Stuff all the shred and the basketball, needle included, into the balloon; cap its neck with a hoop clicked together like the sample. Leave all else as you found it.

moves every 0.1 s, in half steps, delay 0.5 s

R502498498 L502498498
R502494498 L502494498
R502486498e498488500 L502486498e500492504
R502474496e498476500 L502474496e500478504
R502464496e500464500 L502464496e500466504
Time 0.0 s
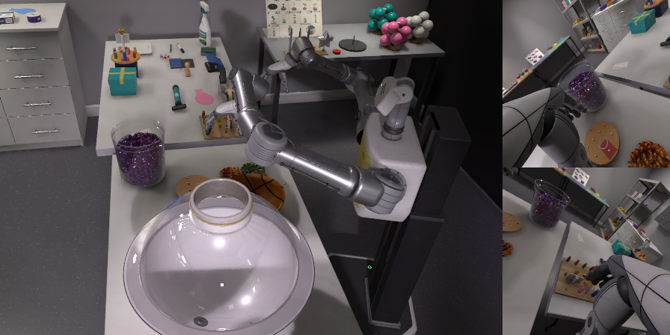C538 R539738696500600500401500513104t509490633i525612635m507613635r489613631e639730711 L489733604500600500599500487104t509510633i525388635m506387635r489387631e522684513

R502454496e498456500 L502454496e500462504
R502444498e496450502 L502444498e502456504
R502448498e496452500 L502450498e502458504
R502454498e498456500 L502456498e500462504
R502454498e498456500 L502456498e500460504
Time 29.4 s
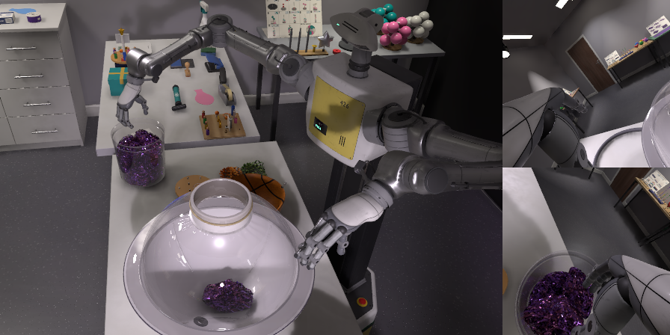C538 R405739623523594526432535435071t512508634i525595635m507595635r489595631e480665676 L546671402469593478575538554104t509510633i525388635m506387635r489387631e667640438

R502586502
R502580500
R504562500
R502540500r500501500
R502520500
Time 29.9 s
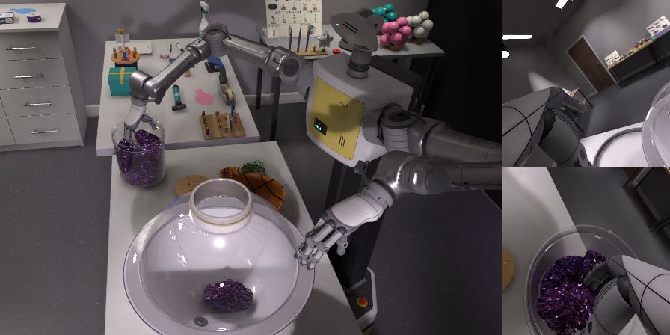C538 R407761624528591531432542439078t511504634i525598635m507598635r489599631e477675673 L546671402470593478575538554104t509510633i525388635m506387635r489387631e667640438

R502508500r499502500
hold
Rm500502500
Rt500503501i500498500m499500500r500500501
Rt501506500i500495500m500496500r500496500
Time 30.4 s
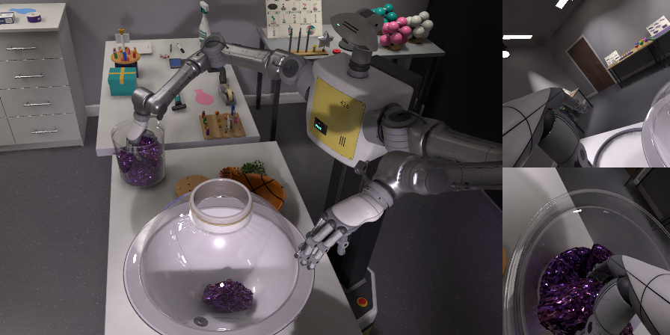C538 R408775624528591530432541439079t511502633i525598635m507598635r489598631e476684671 L546671402469593478575538554104t509510633i525388635m506387635r489387631e667640438

R502500502t501509500i500491500m500492500r500492500
R504500504t502511500i500490500m500490500r500490500
Rt502512500i500489500m500490500r500489500
R504498502t502511500i500489500m500490500r500489500
Rt502510500i500488500m500490500r500489500
R504498502t502510500i500489500m500489500r500489500
Rt502510500i500489500m500489500r500489500
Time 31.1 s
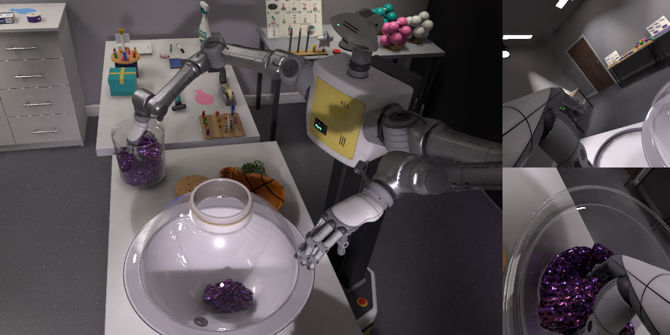C538 R408776624527591531432541439067t512508634i525592635m506591635r489593631e477684671 L546672402469593478575538554104t509510633i525388635m506387635r489387631e667640438

R504498502t502510500i500489500m500489500r500488500
R504498502t502511500i500493500m500495500r500494500
Rt502511500i500495500m500494500r500494500
R504500502t500503499m500498499r500495499
Rt501511497i499492498m500494498r500492499
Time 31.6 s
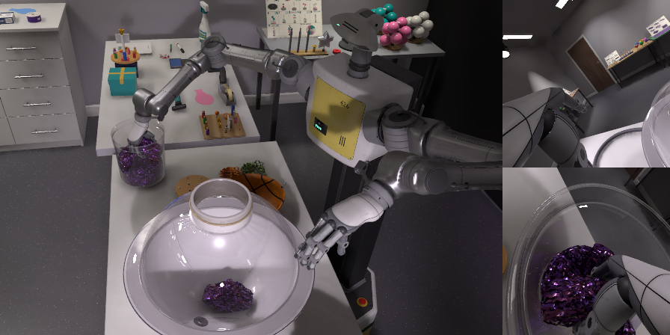C538 R408776625527591531432541439038t514521634i525575635m506575636r489576632e477684671 L546671402469593478575538554104t509510633i525388635m506387635r489387631e667640438

R504500504t502519494i499486496m500492497r500492499
R502498504t502524493i498485495m500492497
R502496502t502520494i499489496m500494498
Rt501518495r500497500
R502496500t501517495i499490497r500497500
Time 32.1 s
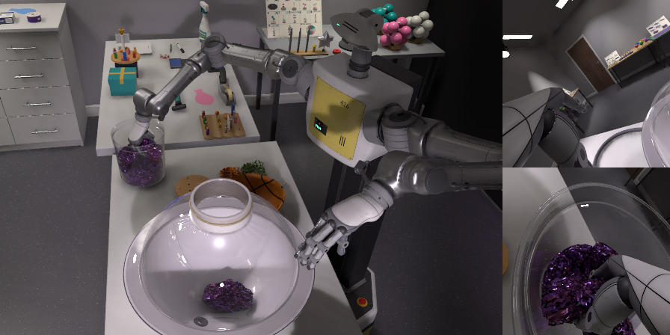C538 R409776625528591531432541439023t515527635i525567636m506566635r489566632e477683672 L546671402469593478575538554104t509510633i525388635m506387635r489387631e667640438

R502494500t501518494m500495499r500496500
Rt501517495r500495499
R500488500t501516495
R500478500t501513496i499491497r500495499
R500456500t501511497i499493498m500497499
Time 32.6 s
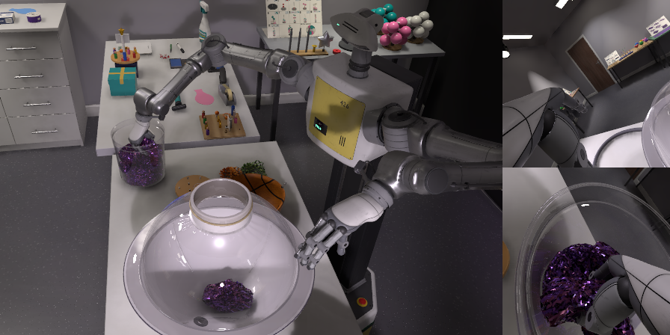C538 R409776625528591531432541439010t516535633i525561634m506560634r489561632e477683672 L546671402469593478575538554104t509510633i525388635m506387635r489387631e667640438

R498434498t500508499i499495499m500498500
R498414496t500506499i499496499
R499402494t500506499
R497396494t501506499r500496499
R497398494t501506499i500496499
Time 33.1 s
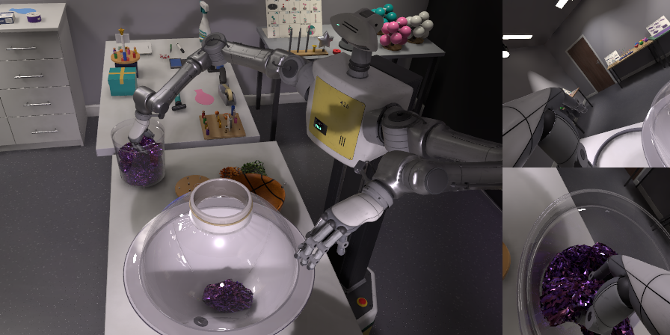C538 R409772625528591531432541439010t516534633i525561635m507559634r489559633e478680673 L546671402470593478575538554104t509510633i525388635m506387635r489387631e667640438

R497398494t501506499
R497398494t501506499m500499500
R497402494e497464492
R496406496e497470492
R498424496r500497499
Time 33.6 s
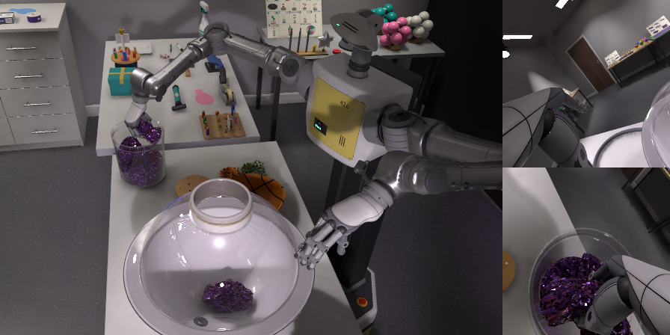C538 R408749624527591530432541439014t515530635i525562636m507559635r489557633e479668675 L546671402470593478575538554104t509510633i525388635m506387635r489387631e667640438

R498448498
R500472500
hold
Rt501506499
hold
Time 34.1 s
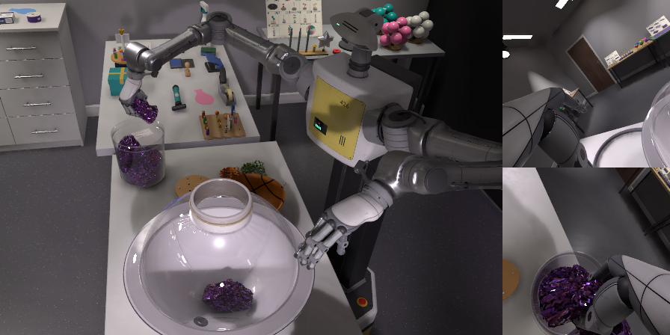C538 R406724622527591530432541439015t515529635i526562636m507559636r489557633e480660674 L546671402469593478575538554104t509510633i525388635m506387635r489387631e667640438

R502498498
R516484475498496502500
R535464441496492502500
R547450420496490504500
R550446412494490503500
R550446412494490501500
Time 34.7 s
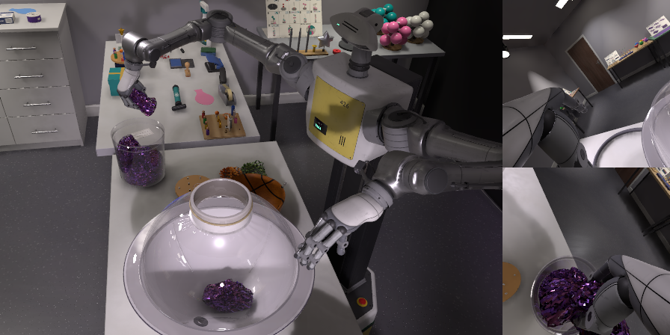C538 R406719622528591531432541439016t515529635i526562636m507559636r489556633e480659674 L546671402470593478575538554104t509510633i525388635m506387635r489387631e667640438

R550448414494490501500
R548450414494490501500
R548448414494490501500
R550448414494488501500e471500459
R550448414494488501500
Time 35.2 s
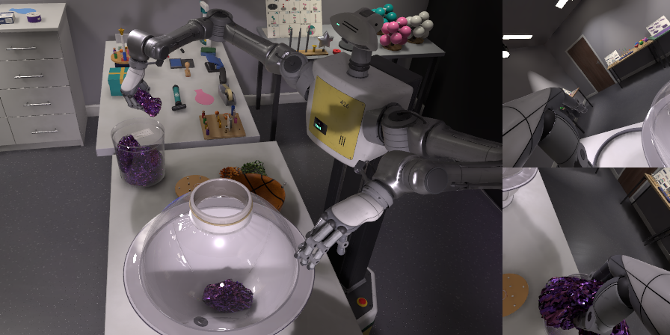C538 R415709604523593529436537433016t515528635i526562636m507559636r489556633e478657672 L546671402470593478575538554104t509510633i525388635m506387635r489387631e667640438

R550448414494490501500
R548448414494490501500
R547450416494490501500
R547450416494488501500
R549448416494488501500
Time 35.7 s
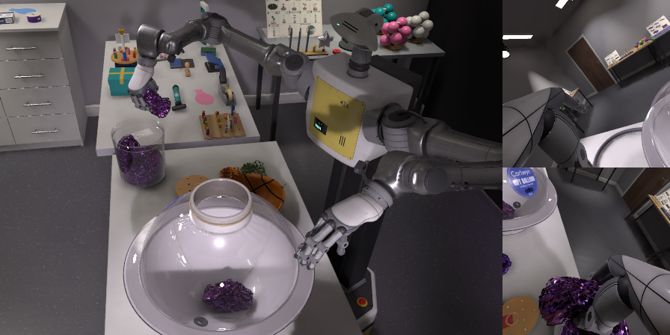C538 R427696581518595527442532425016t515528635i526562636m507559636r489556633e471657663 L546671402470593478575538554104t509510633i525388635m506387635r489387631e667640438

R549448416494490501500 L502498502
R550452414494490501500
R550454414496488502500
R550458414496488502500e483480412
R552460412496490502500
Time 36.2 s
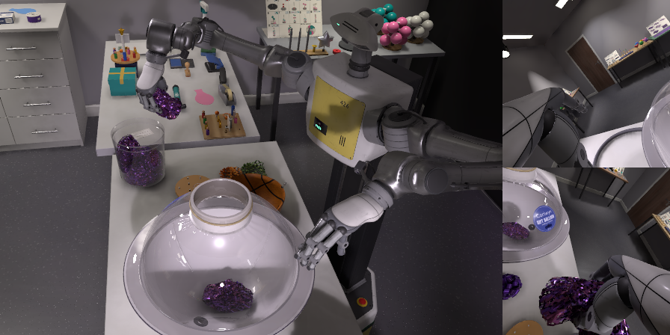C538 R439683558514596524449527418016t515528635i526562636m507559636r489556633e463657646 L546672402470593478575538554104t509510633i525388635m506387635r489387631e667640438

R554464410496490502500
R554468410496488502500
R554472410498488500500
R552474410498488500500
R554478408498488500500
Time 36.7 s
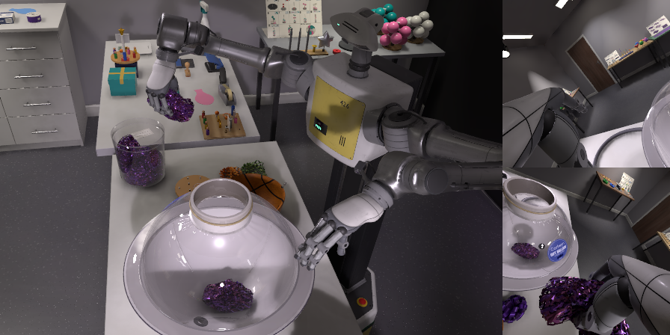C538 R451671534510597521458524413016t515528635i526562636m507559636r489556633e458653624 L546672402470593478575538554104t509510633i525388635m506387635r489387631e667640438

R556482408498488500500
R556486410500488500500
R556490410500488500500
R556492408500488500500
R556492408500488500500
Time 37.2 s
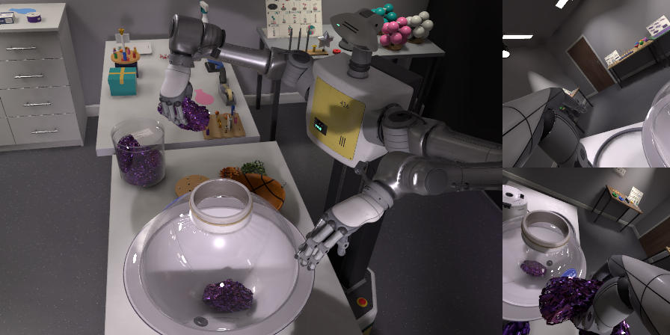C538 R465664509507597521467522408016t515528635i526562636m507559636r489556633e459648598 L546672402470593478575538554104t509510633i525388635m506387635r489387631e667640438

R554494408502488500500
R554496410502488500500e556482408
R551512416500488500500e553492418
R547532424498490500500
R533558447498492500500
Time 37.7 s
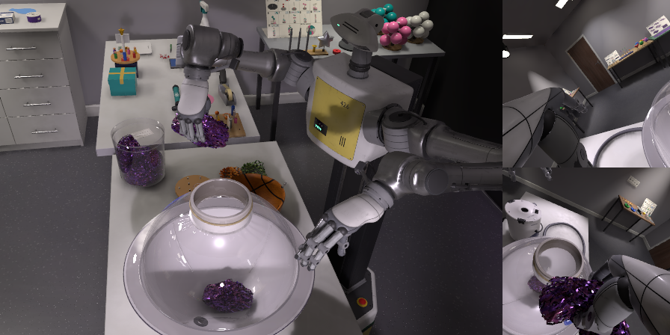C538 R479661484506597523477524406016t515528635i526562636m507559636r489556633e467644572 L546672402470593478575538554104t509510633i525388635m506387635r489387631e667640438

R519576469
R507588491498498500500
R502592500
R500592504
R502590504
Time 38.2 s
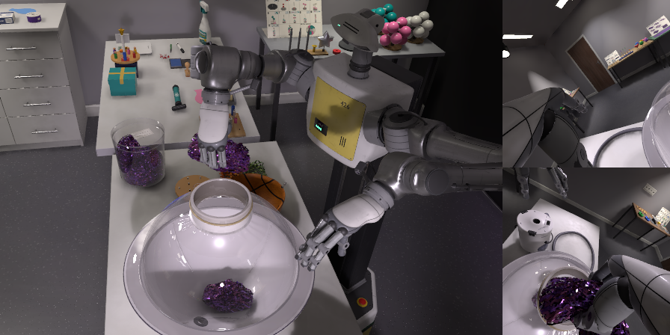C538 R492665461504596526487527404016t515528635i526562636m507559636r489556633e479644553 L546672401469593478575538554104t509510633i525388635m506387635r489387631e667640438

R502590504e490554503
R502592504e492548503
R500584504e494550505
R500576504 Le494500497
R500560504
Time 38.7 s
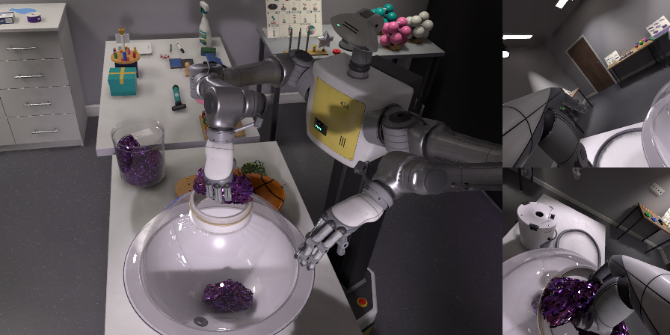C538 R494688458503597526489526404016t515528635i526562636m507559636r489556633e475659553 L546672402469593478575538554104t509510633i525388635m506387635r489387631e667640438

R502536504
R504518504
R502506504
hold
hold
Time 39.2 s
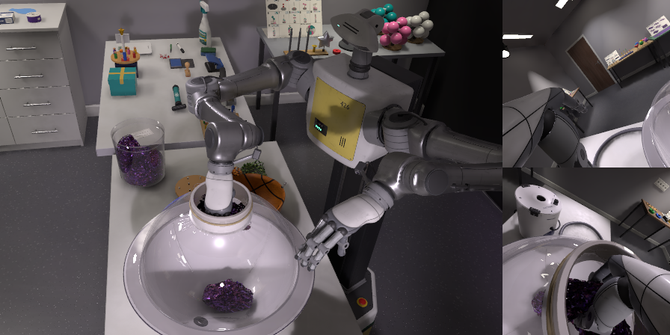C538 R494711458503597526489526404016t515528635i526562636m507559636r489556633e473671555 L546672401469593478575538554104t509510633i525388635m506387635r489387631e667639438

hold
hold
R500496504
R499496506
hold
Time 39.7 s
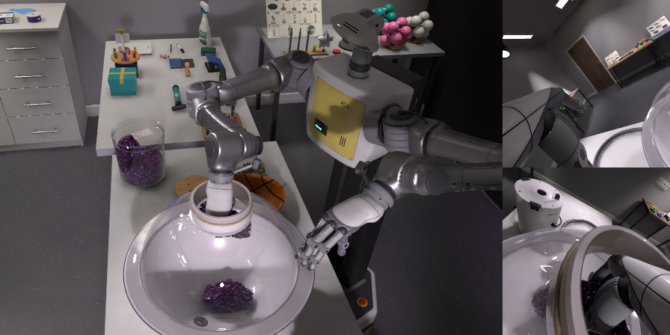C538 R494715458503597526489526404016t515528635i526562636m507559636r489556633e473673555 L546672402469593478575538554104t509510633i525388635m506387635r489387631e667639438

R499498506
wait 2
Rt501506499i499498500m499500500r500498499
Rt499496500i500511502m500513502r500511501
Rt497481500i500529501m500528502r500531501
Rt496474498i499533499m500538499r500541499
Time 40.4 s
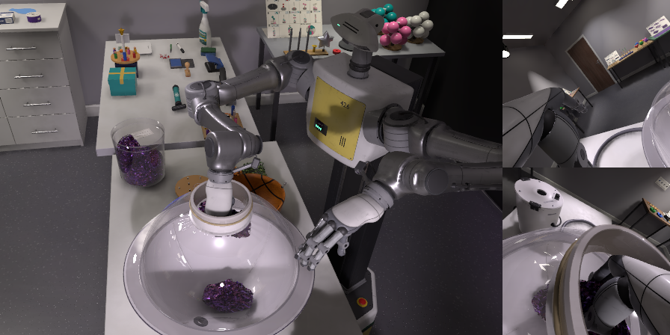C538 R494714459503597526489526404016t515528635i526562636m507559636r489556633e473673556 L546672402469593478575538554104t509510633i525388635m506387635r489387631e667639438

Rt496476497i499527497r500534497
Rt498487498i499515498m500516498r500517497
Rt499496499i500506499r500506498
hold
hold
hold
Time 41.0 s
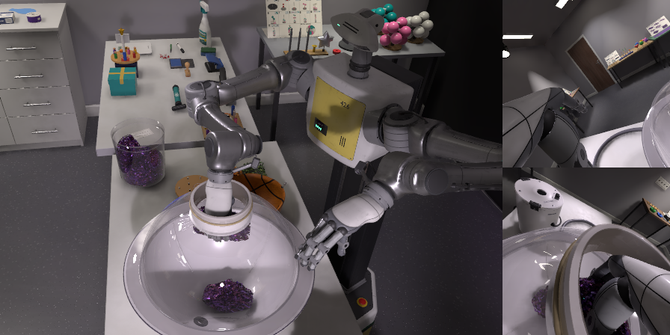C538 R494714459503597526489526404067t512508635i525592637m507591637r489591634e473673556 L546672402469593478575538554104t509510633i525388635m506387635r489387631e667639438

hold
hold
R502478504t501504501i500499500m500499500r500497500
R502456504t501507501i500495500m500495500r500494500
R500442502t502510501i500492500m500492500r500491500
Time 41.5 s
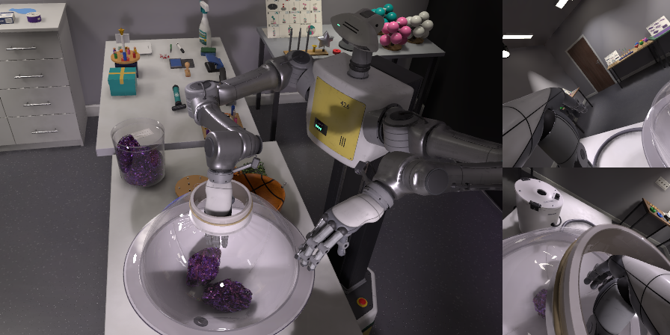C538 R494714459503597526489526404084t510501633i525601635m507601636r489602631e473673556 L546672402469593478575538554104t509510633i525388635m506387635r489387631e667639438

R500440502t502509500i500490500m500490500
R500418502t500502500i500499500m500499500r500497500
R500398502t500509499i500494500m500499499r500497500
R500388502t501517498i500490499m500495499
R497388506t501522497i499486499m500492499
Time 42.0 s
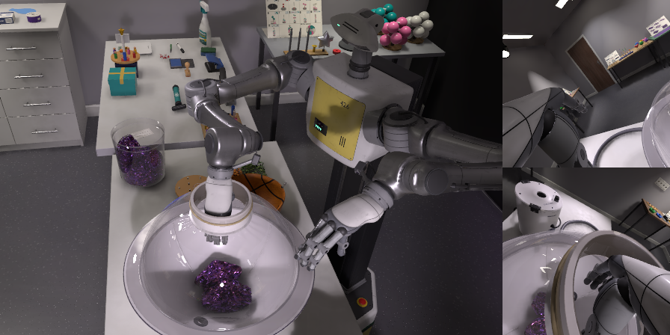C538 R494709459503597526489526404077t511505634i525598635m507598636r489597631e473669555 L546672402469593478575538554104t509510633i525388635m506387635r489387631e667639438

R490392519500496502500t499495500i500501500m500499500
R478406540498490500500
R460440567496484500500e469476552
R446478586496480500500e454500570
R437502597496478498500
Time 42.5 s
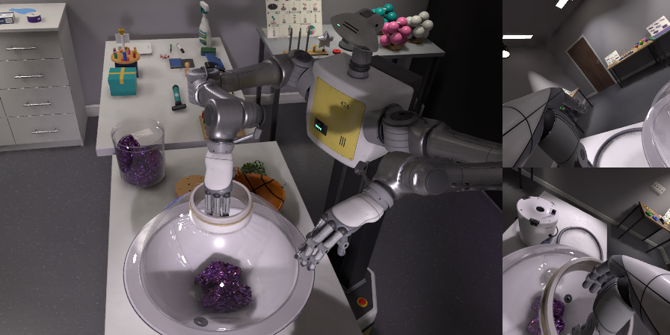C538 R494686459503597526489526404049t514522633i525585635m507589635r489589631e476654553 L546672402469593478575538554104t509510633i525388635m506387635r489387631e667639438

R437512597498476498500
R442516595498476498500
R444516596498476500500
R442516595498478500500
R439518597498478498500
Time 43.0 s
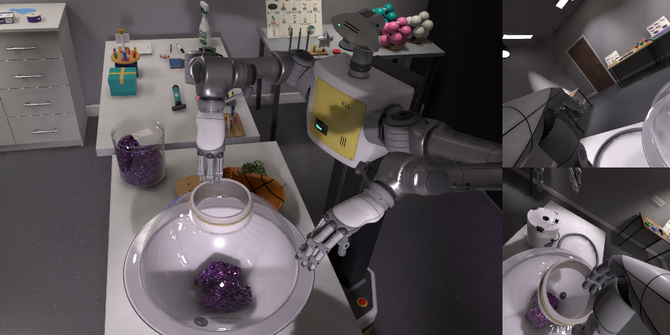C538 R485670473500597523501523403059t512513634i525589635m507589635r489589631e467650569 L546672402469593478575538554104t509510633i525388635m506387635r489387631e667639438

R439522597498478498500
R442526595498478498500
R442528595498478498500
R444530594500478500500e495524580
R444534594500478500500e498518574
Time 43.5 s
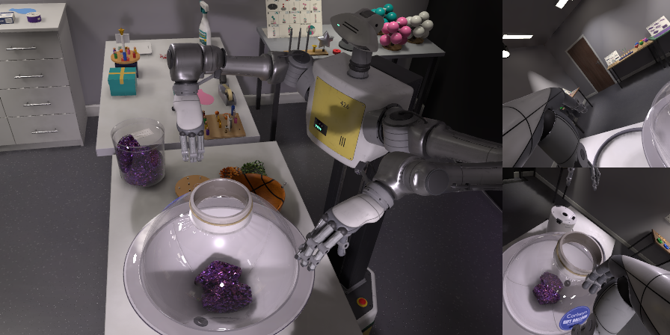C538 R469674497495598519521519404060t512513634i525589635m507589635r489589631e458659592 L546672402469593478575538554104t509510633i525388635m506387635r489387631e667639438

R444536592500478500500
R446540592500480500500
R446542592502482500500
R446544590502482500500
R448546588502480500500
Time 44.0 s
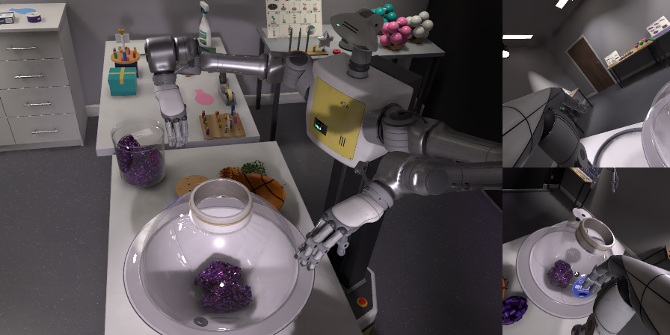C538 R454681521492599515540517410060t512513634i525589635m507589635r489589631e456666614 L546672402469593478575538554104t509510633i525388635m506387635r489387631e667640438

R450548588502482500500
R452548586502482500500
R452550586502482500500
R450550586502482502500
R450550586502482502500
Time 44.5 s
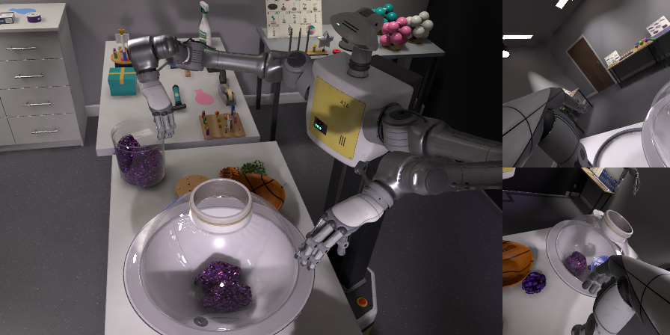C538 R439692544490599513556517419060t512513634i525589635m507589635r489589631e458672632 L546672402469593478575538554104t509510633i525388635m506387635r489387631e667639438

R450548586504482502500
R453548584504482502500
R453548584502482502500e507508517
R450550586502482502500e505508512
R450550586502482502500e501496508
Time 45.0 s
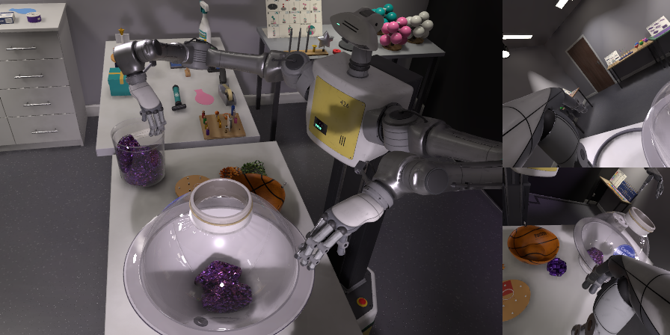C538 R426705567487598512569518429060t512513634i525589635m507589635r489589631e461676644 L546672402469593478575538554104t509510633i525388635m506387635r489387631e667639438

R453550584504484502500e500490504
R453546584504484502500
R457544577502484502500
R462540567502484502500
R472528550504488502500
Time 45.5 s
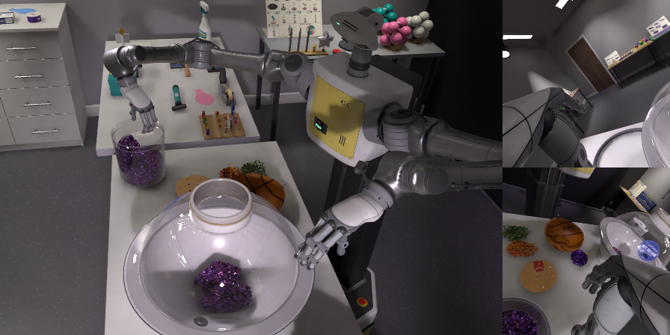C538 R412719589484598510579519442060t512513634i525589635m507589635r489589631e464678650 L546672402469593478575538554104t509510633i525388635m506387635r489387631e667640438

R483516531
R495506514502498502500
hold
hold
hold
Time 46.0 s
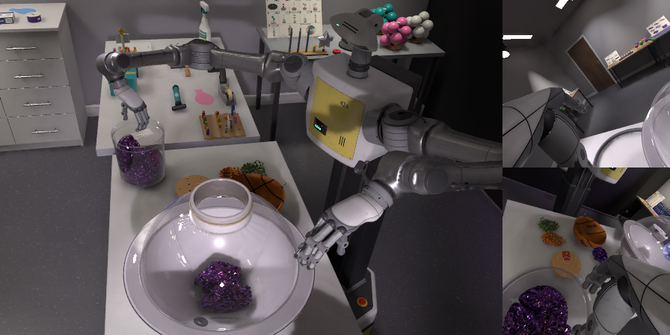C538 R401731609482598508587520454060t512513634i525589635m507589635r489589631e463679649 L546671402469593478575538554104t509510633i525388635m506387635r489387631e667640438

hold
hold
R502498498
R504500496
hold
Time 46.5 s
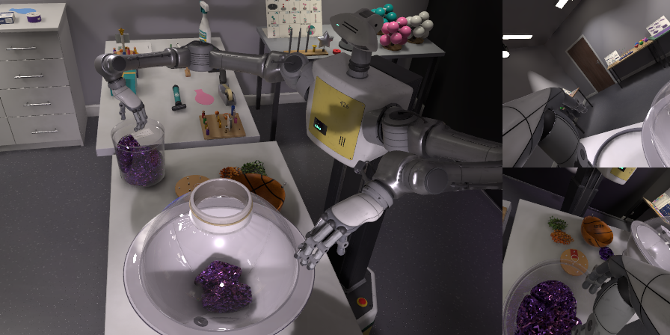C538 R399732612481598509587521456060t512513634i525589635m507589635r489589631e463680649 L546671402469593478575538554104t509510633i525388635m506387635r489387631e667640438

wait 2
R489514513501506514500t499497500i500503500m500503500r500503500
R476536526502512526500t499494500i500506500m500507500r500507500
R474558528500512528500t498491500i500509500m500509500r500510500
R480572522500510522500
R489582511
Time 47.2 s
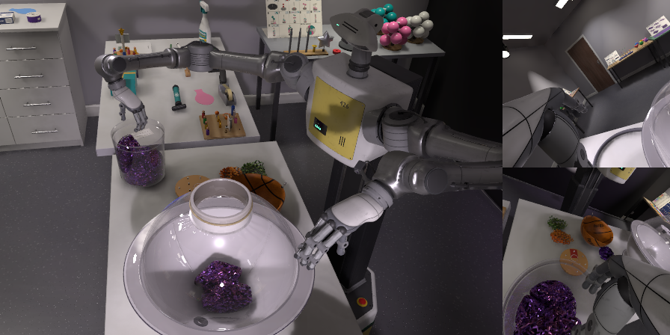C538 R399732611481598509587521456060t512513634i525589635m507589635r489589631e463680649 L546671402469593478575538554104t509510633i525388635m506387635r489387631e667640438

R496586504499502506500e503538492
R500588500e499538486
R504586500e499540484
R504584502
R504578502
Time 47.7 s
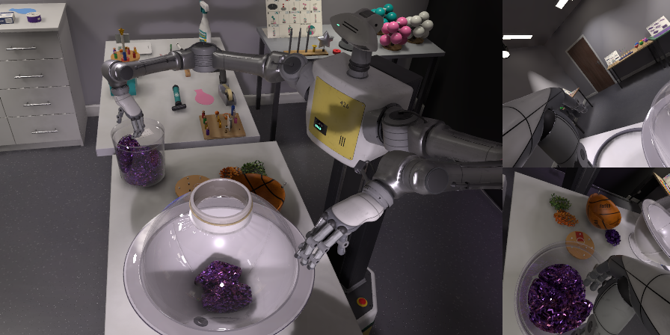C538 R393746616465593513578536449077t511504634i525598635m507598635r489599631e467686655 L546671402469593478575538554104t509510633i525388635m506387635r489387631e667640438

R502558500
R502538500
R502516500500500500500
hold
hold
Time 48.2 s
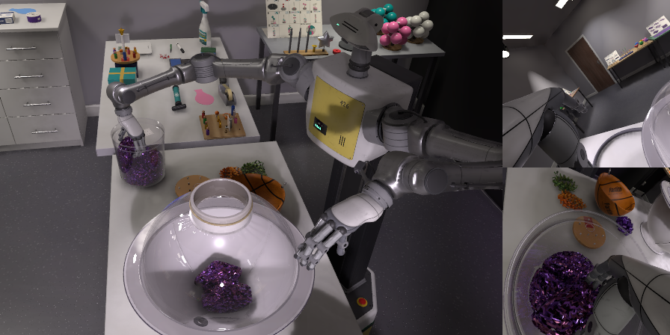C538 R393769617464593513578537449079t511503634i525598635m507598635r489599631e467696651 L546672402469593478575538554104t509510633i525388635m506387635r489387631e667639438

Rm499501501
Rt501504500i500498500m499498500r500498500
R502500502t501507500i500494500m500494500r500494500
Rt502510500i500491500m500491500r500491500
Rt502511500i500489500m500490500r500489500
